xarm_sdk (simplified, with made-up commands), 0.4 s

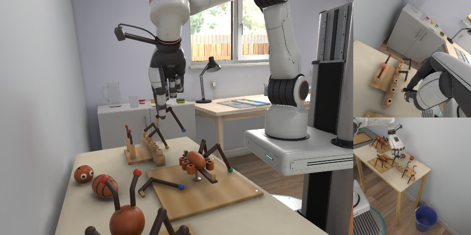R 550 126 875, 0 2 -100, 3 -100 -2, 0, tips 21 52 176, 24 78 178, 9 64 90, -14 60 80, -31 59 73. Base. Camera 582 763 992, -12 -97 -21, -99 13 -5
arm.set_servo_cartesian([550.5, 125.7, 875.4, -178.9, -0.2, 1.6])
arm.set_gripper_position(0)
arm.move_thumb(21.4, 51.8, 176.2)
arm.move_index(23.7, 78.0, 178.3)
arm.move_middle(9.1, 63.7, 89.7)
arm.move_ring(-14.0, 60.0, 80.5)
arm.move_little(-31.2, 58.9, 72.9)
base.move(0.0, 0.0, 0.0)

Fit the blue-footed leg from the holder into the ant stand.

arm.set_servo_cartesian([504.4, 197.8, 907.2, -178.1, 0.2, -9.5])
arm.move_thumb(23.5, 68.6, 170.7)
arm.move_index(26.3, 61.8, 172.4)
arm.move_middle(9.1, 63.9, 89.7)
arm.move_ring(-14.9, 61.6, 78.9)
arm.move_little(-30.5, 58.4, 73.6)
